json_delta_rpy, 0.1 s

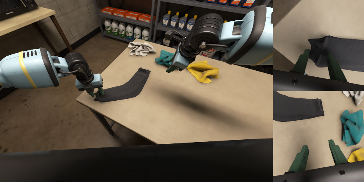R 554 -184 994, 41 14 -90, 85 -41 33, 48. L 509 191 851, 1 -8 -100, 13 -99 8, 42. Base. Head -3 54. Camera 174 -4 1329, 58 -3 -81, -5 -100 0

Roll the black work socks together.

{"right": {"position": {"x": -11.3, "y": -10.7, "z": 2.9}, "rotation": {"roll": 1.2, "pitch": -1.1, "yaw": 0.6}}}
